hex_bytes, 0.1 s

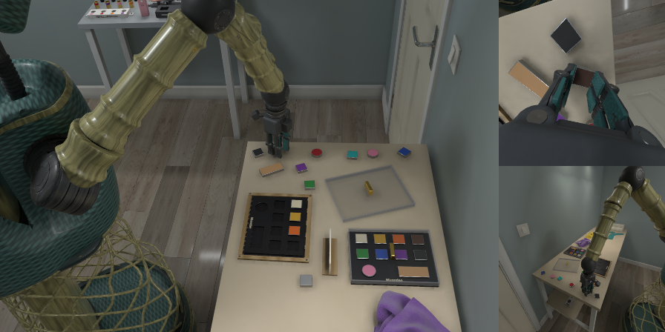R -5 1108 1226, 0 100 0, 61 0 80, 31. Base. Camera 1136, -6 69 72, 100 9 0

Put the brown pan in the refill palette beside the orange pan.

79F78378A7F67E87C5C34800800800
